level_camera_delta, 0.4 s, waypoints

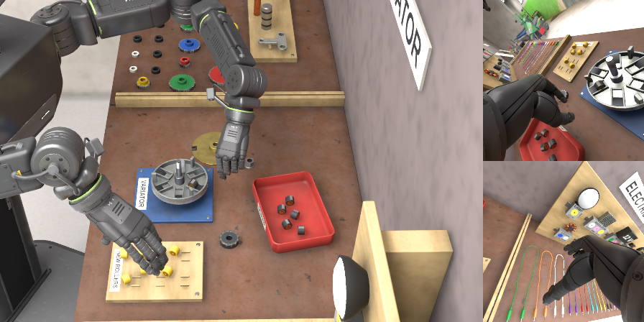R -156 893 713, 0 100 0, 92 0 -39, 81, tips 13 -10 103, 18 89 104, 3 90 105, -11 90 102, -24 88 86. L -18 1129 1126, 1 100 0, 30 -1 95, 12, tips 12 -22 105, 13 -57 106, 6 -36 62, -8 -34 55, -18 -33 50. Base. Camera 1235, 1 70 71, 100 -1 0

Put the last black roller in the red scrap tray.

R500500500500500500500 L425523504500521501500t500500500i500500500m500500500r500500500l500500500 B500500500
